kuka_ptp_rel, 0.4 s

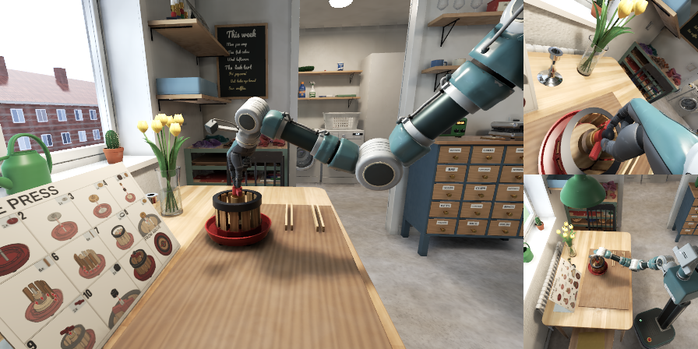R joints 20 35 25 81 -7 -90 49, 461 -621 934, 1 1 -100, 11 -99 -1, 7, tips 15 31 124, 15 62 125, 7 44 63, -10 42 56, -22 42 51. Torso joints 769. Base. Camera 595 99 1136, -28 -93 -24, -96 29 -1

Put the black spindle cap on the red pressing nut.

GRIP(9.0)
SET_thumb({thumb_x -0.9, thumb_y -13.8, thumb_z 3.9})
SET_index({index_x -1.8, index_y 14.0, index_z 4.1})
